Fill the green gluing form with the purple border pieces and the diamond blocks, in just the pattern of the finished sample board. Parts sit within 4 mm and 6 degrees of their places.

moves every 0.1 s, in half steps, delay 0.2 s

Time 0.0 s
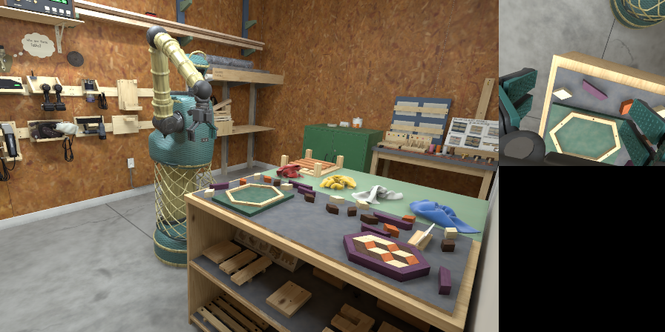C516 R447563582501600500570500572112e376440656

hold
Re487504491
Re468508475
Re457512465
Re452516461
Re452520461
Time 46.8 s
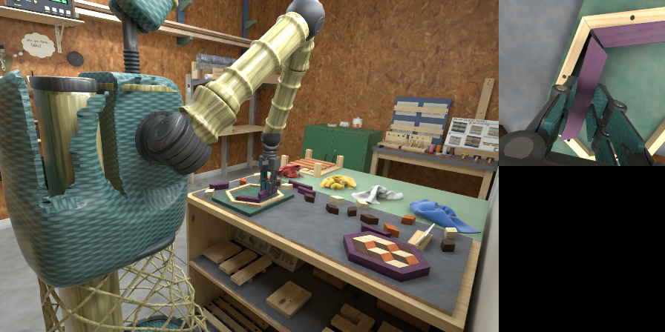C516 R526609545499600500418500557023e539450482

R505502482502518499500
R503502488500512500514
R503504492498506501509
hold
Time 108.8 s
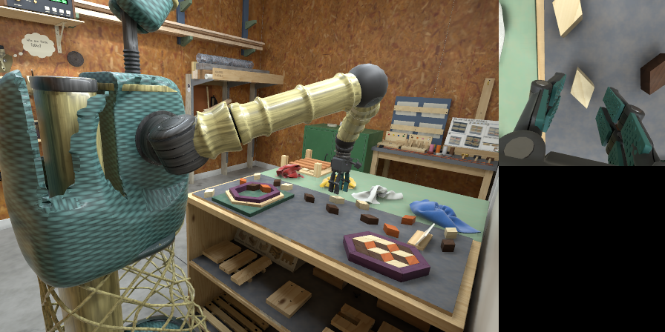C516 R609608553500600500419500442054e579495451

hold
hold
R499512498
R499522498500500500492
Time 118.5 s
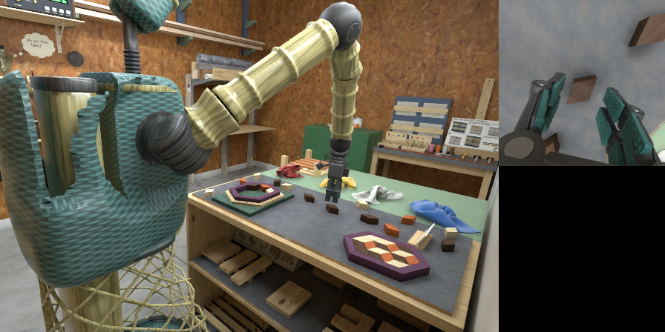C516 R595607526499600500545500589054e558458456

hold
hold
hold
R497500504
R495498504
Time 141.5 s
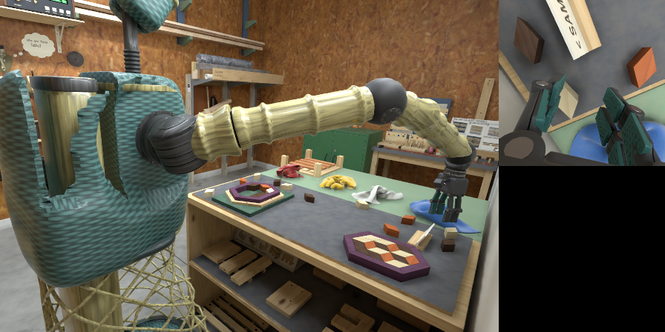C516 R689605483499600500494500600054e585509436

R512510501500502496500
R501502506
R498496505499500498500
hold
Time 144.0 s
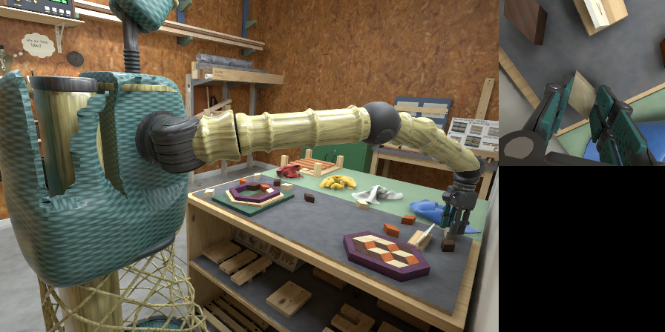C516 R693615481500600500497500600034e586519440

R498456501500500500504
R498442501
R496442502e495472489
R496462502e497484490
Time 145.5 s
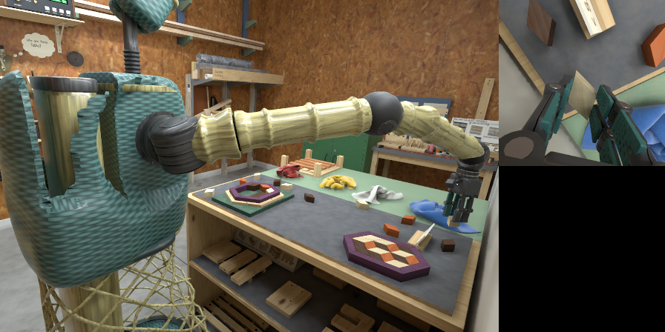C516 R693603481500600500497500600034e586513438

hold
R490488503
R478476506500498500500
R451470517500496500500
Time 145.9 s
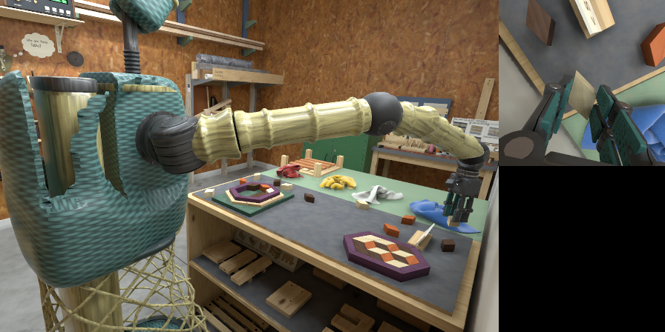C516 R693603482500600500497500600034e585512438

R418476528500494500500
R394484538500492500500
R380490542498490501500e474424455
R375496545498488501500e474432464
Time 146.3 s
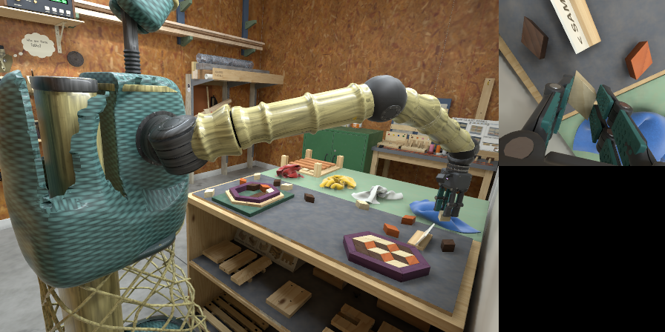C516 R680599486501600500493500600034e581495430

R375498545501488502500e473436477
R375498545501486502500e475442485
R375498545499486503500e477450493
R375498545499486503500e476454501
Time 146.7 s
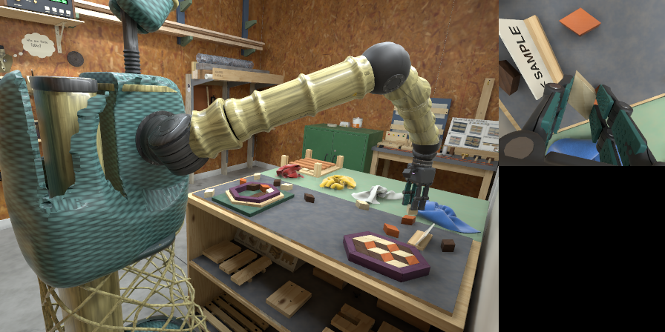C516 R654599496501600500484500599034e575481423

R377500544499484503500e477458507
R378498546499484503500e477460513
R376498547500484500500e476458520
R376500547500482500500e476460525
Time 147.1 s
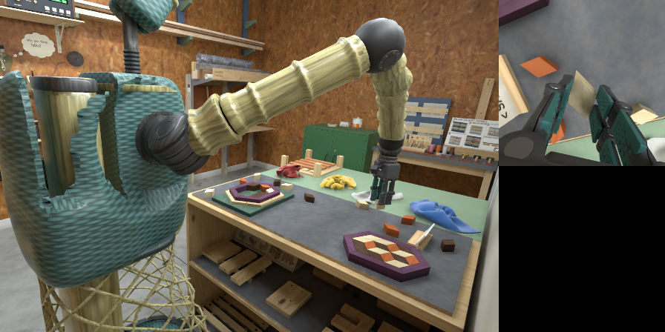C516 R627599506501600500473500596034e570470425

R376500547499482503500e477464531
R378500546499482503500e475466536
R376500547501482502500e475468541
R376500547500482500500e473468546
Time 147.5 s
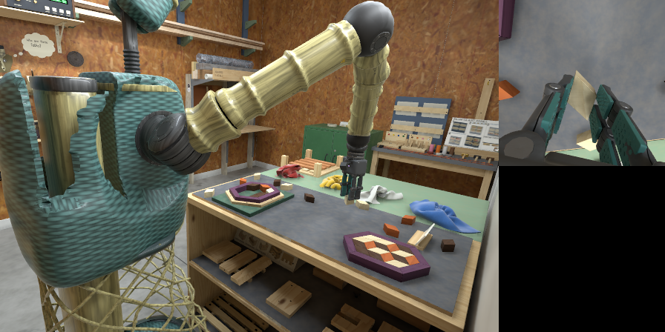C516 R600598516501600500461500592034e564462432

R376498547498484501500e472470553
R378500546499484503500e472472558
R376500547501482502500e470472561
R378500546501484502500e467474565
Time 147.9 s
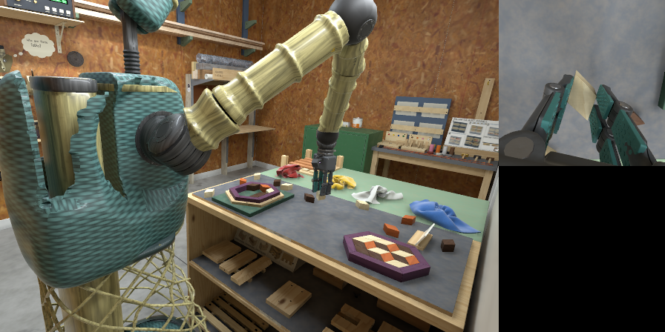C516 R570598527501600500448501586034e558454444

R378500546501484502500e462476569
R376500547501484502500e460480573
R376500547500486500500e456482575
R378500546500486500500
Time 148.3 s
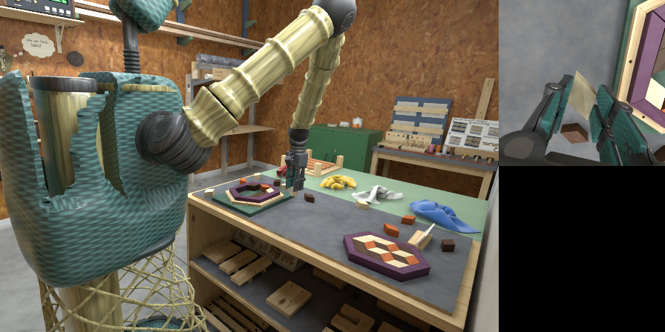C516 R547598535500600500439500579034e549448459

R376500547501486502500
R377500548501488502500e444488578
R379502547501490502500e443492576
R389504542501492502500e445496571
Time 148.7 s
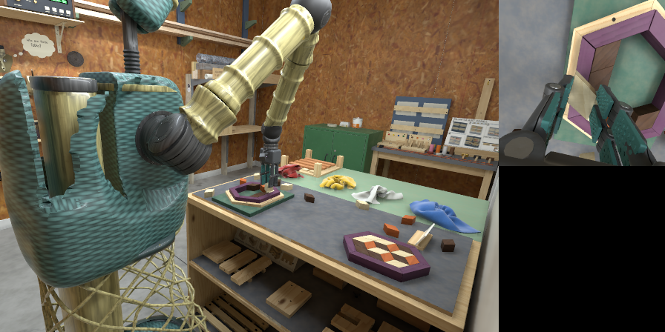C516 R520598545501600500431501573034e536444477

R405508537501492502500e451500564
R433512526e466506550
R463516516501498502500
R485510510501498502500
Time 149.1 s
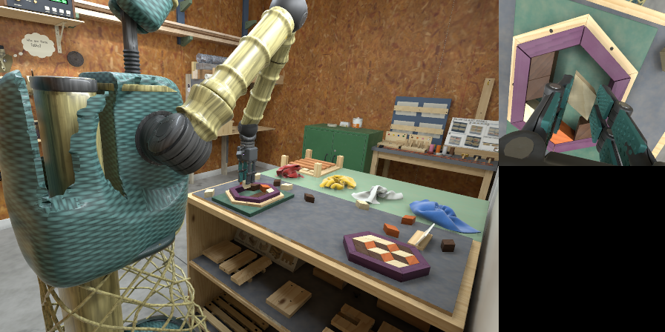C516 R498600553501600500427501568034e524443491

hold
hold
R500500500
R500502500
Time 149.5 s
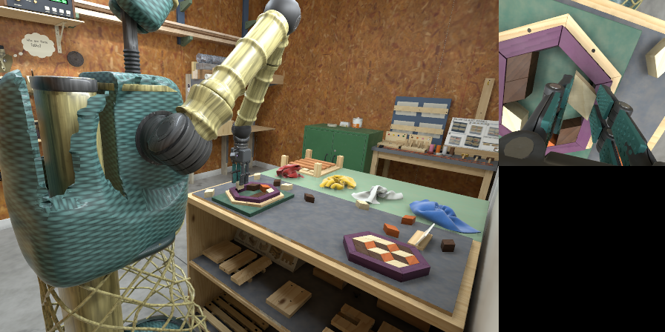C516 R494601555500600500426500568034e524444493

R501514497
R501524497
R500528500
R498526501
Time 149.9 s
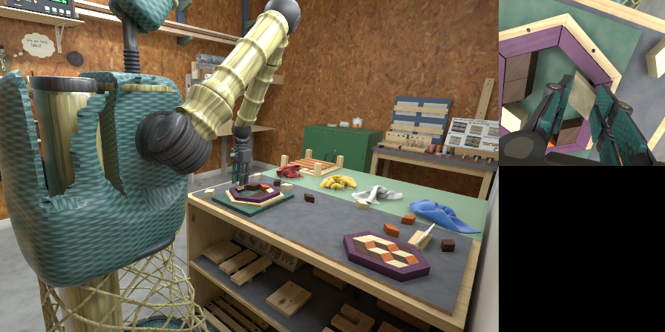C516 R495604554500600500426500568034e523445496

R493518499
R491510500
R492504502
hold
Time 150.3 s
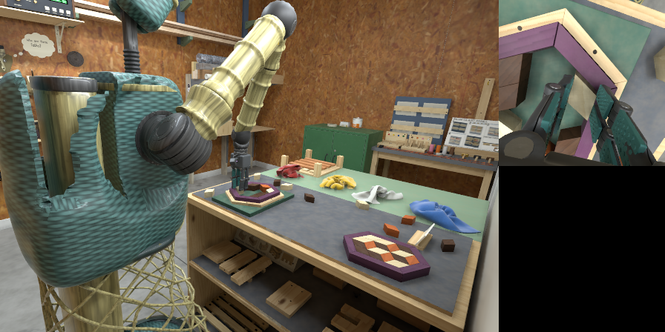C516 R494608554500600500426500568034e521447500

R500500500
hold
hold
R500500500500500500516
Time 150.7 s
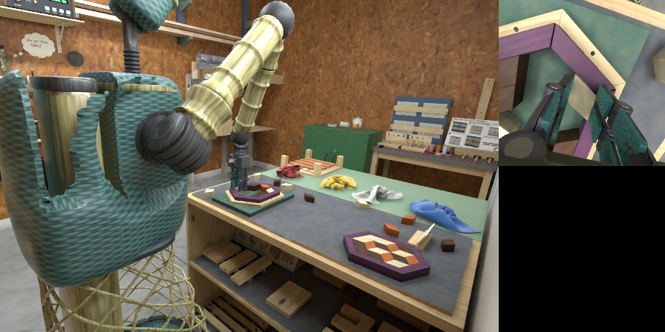C516 R493609554500600500426500568034e520447500

hold
hold
hold
R500498500
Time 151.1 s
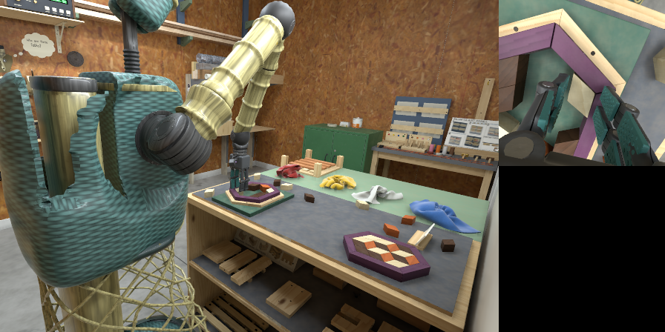C516 R493609554500600500426500568050e520447500

R500488500
R500480500e510494480
R499484498
hold
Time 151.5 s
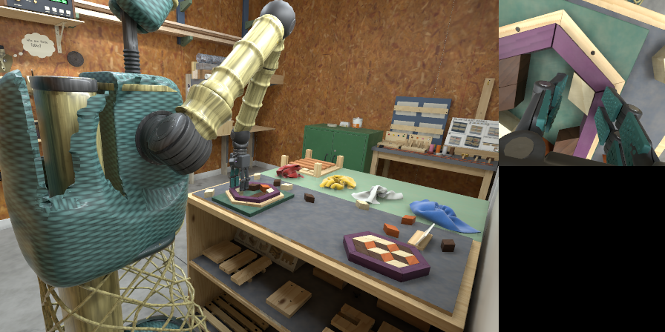C516 R493606554500600500426500568050e521446498

hold
hold
hold
hold
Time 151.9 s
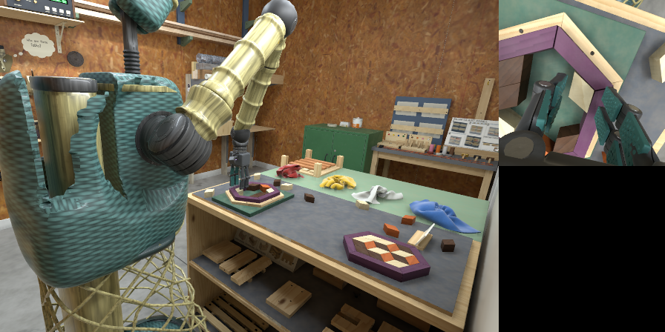C516 R493606554500600500426500568050e522446497

R502502499
hold
hold
hold
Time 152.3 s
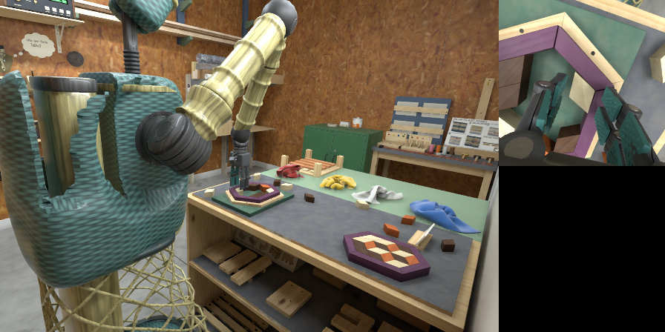C516 R494606554500600500426500568050e522446497

R491492500500498500500
R477488502500492500500
R452488506500478500500
R427494509500466500500e476502525
R405498510500450500500e473508535
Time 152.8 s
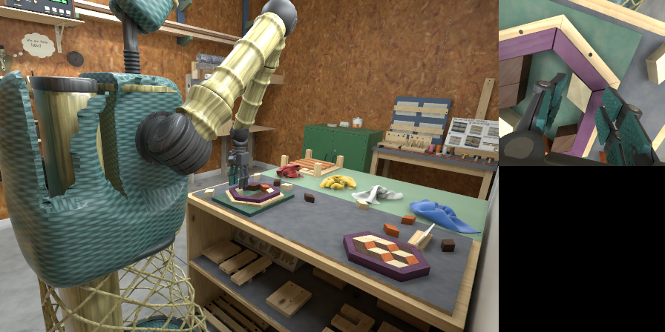C516 R490604554500600500423500564050e520445498

R395502513498442501500e472516543
R401508512498446501500e471520545
R416514510500456500500e473520544
R444518505501472502500e477518535
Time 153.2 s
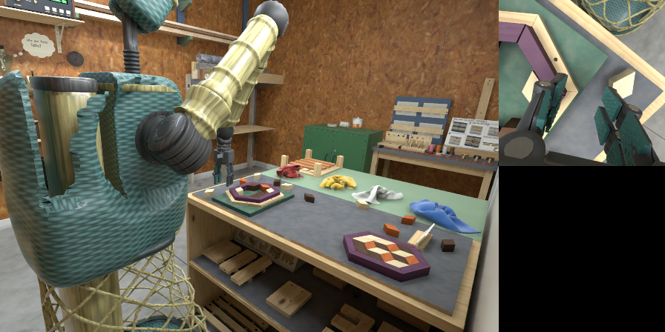C516 R467604557500600500404500527050e513448507

R470518503501486502500e485514525
R489512501e495510513
Re502504504
R500500500500500500500
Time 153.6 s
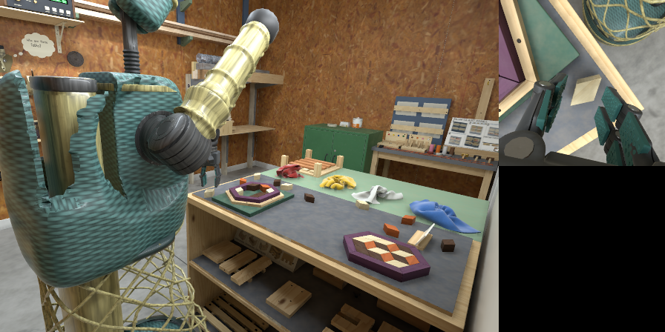C516 R459608558500600500401500513050e509451513

hold
hold
R499510503500498500500
R497520504500498500496
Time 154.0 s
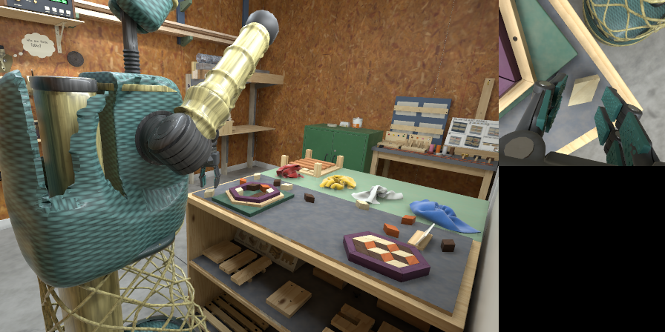C516 R459608558500600500401500513050e509451513

R498526505500498500500
R498526505
R499520503
R500512500
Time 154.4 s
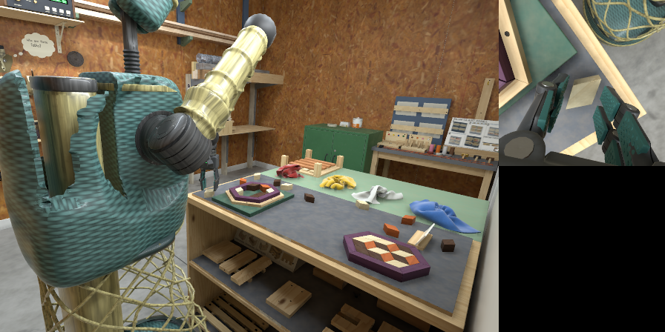C516 R459613559500600500401500512046e507453517

R500506500
hold
hold
R500500500500500500482
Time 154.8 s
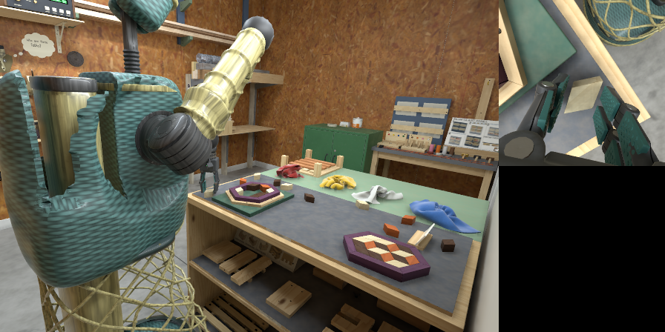C516 R459615559500600500401500512046e505454518

hold
hold
hold
R500496500
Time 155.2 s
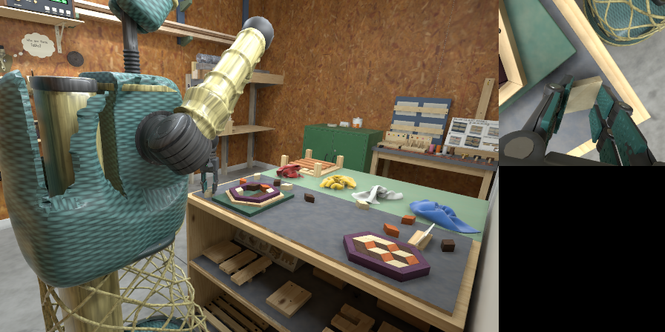C516 R459615559500600500401500512034e506454518

R500478500500500500493
R499460498500500500504
R499448498e528480462
R499448498
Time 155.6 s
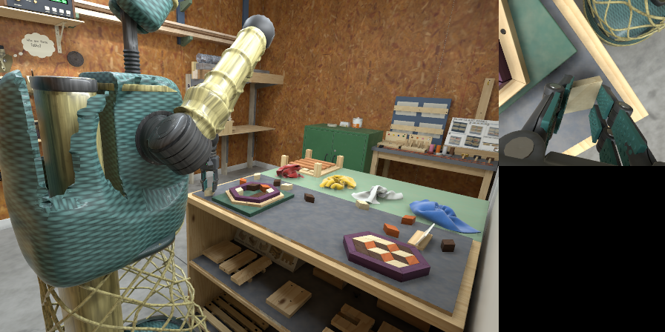C516 R459610559500600500401500512034e507452515

R500466500
hold
hold
hold
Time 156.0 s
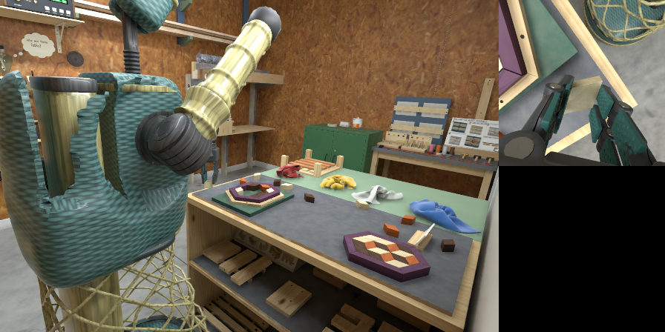C516 R459603559500600500401500512034e511449509

hold
hold
hold
R508488498500496500500
R521478492500492500500
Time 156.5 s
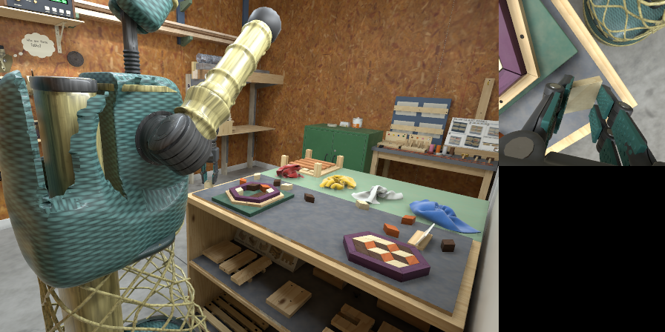C516 R459603559500600500401500512034e511449510

R553476481500486500500
R584480471500476500500e586504434
R607488464498466501500e610518420
R616496460498460501500e609524412
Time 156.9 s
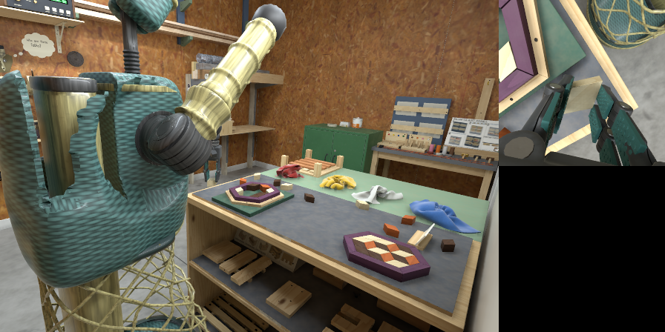C516 R467599556500600500400500503034e522448500

R611502460498464501500e594524415
R596506465499472498500e573522427
R568512476499482498500
R540516487499490498500
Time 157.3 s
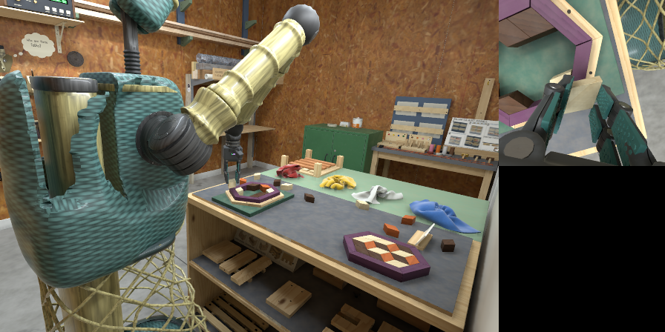C516 R491599548499600500403499477034e544454481

R516510497
hold
hold
hold
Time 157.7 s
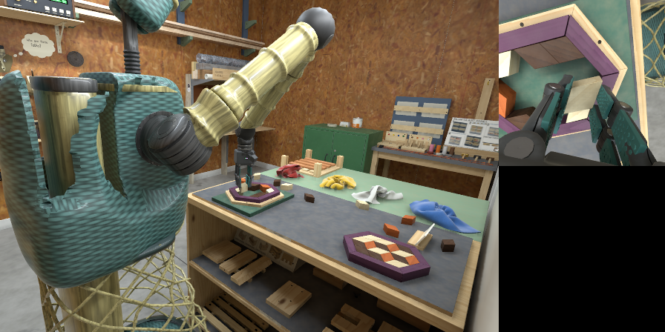C516 R498601545500600500405500470034e547456479

hold
R496504500500498500500
R494510501
R495516503
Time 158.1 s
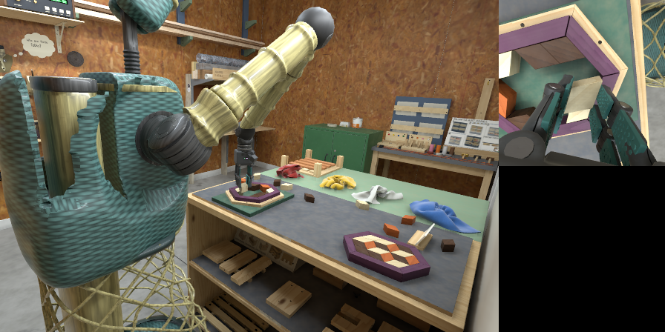C516 R498601545500600500405500470034e546456479

R497522504
R498524501
R498522501
R493516499
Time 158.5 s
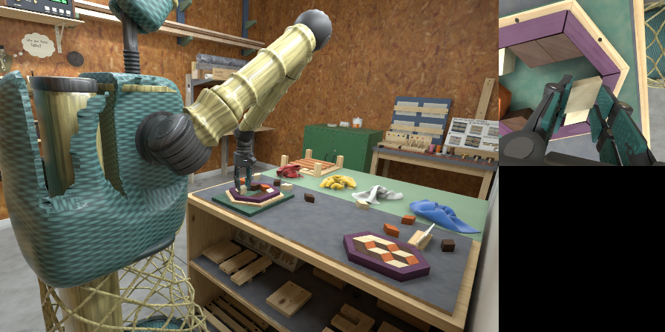C516 R497605545500600500405500470034e546457483

R487510500e496506515
R489506501
hold
hold
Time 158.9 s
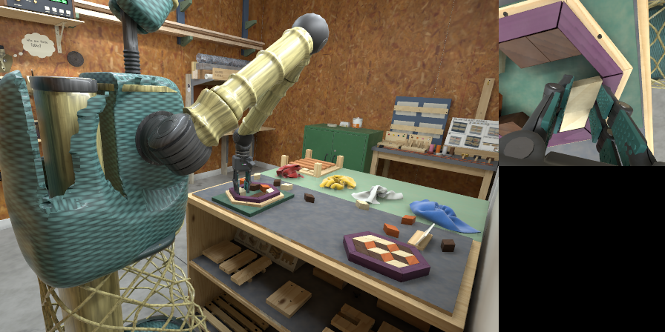C516 R496609545501600500405500470034e544458486

R498500501
hold
R498500501500500500516
hold
hold
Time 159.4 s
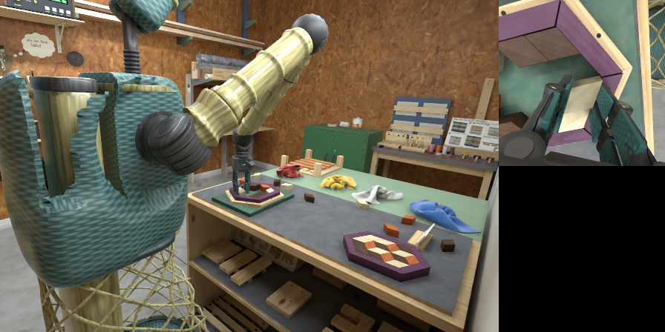C516 R496609545500600500405500470034e544458487

R502500499
R502498499
R500488500
R500480500
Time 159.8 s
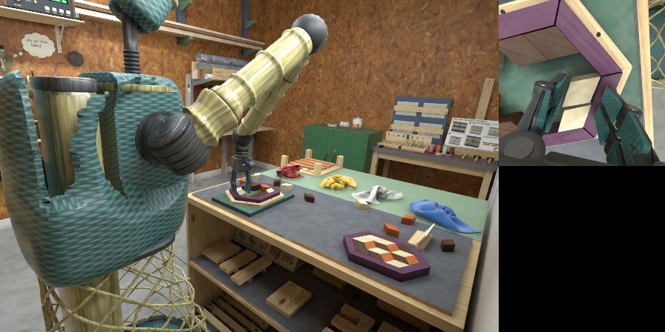C516 R496609545500600500405500470050e545458486

R500484500
hold
hold
hold
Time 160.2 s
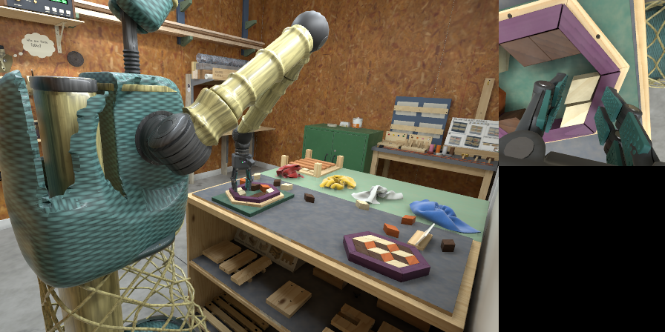C516 R496606545500600500405500470050e545457484

R498506514511500504460
R497512526521500507460
R498516519516500506460e508508498
R499514507505500502471
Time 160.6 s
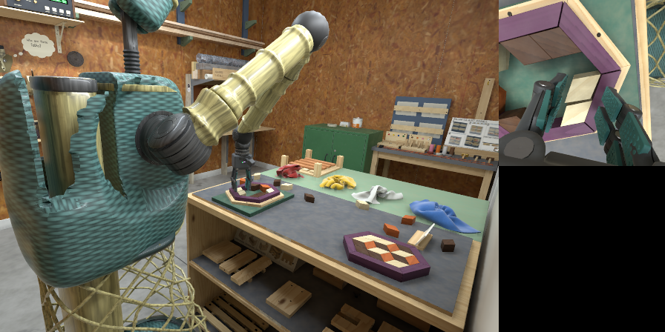C516 R496607547499600505405500470045e545457484

R500508500
R498504501502498499500
R495504503502492499500
R489504505500486500500
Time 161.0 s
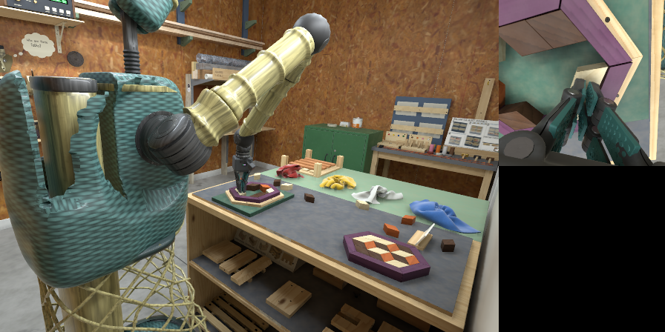C516 R496609549497600509405500470004e546458485

R491504504501488502500
R496502502
R498492501
R498484501
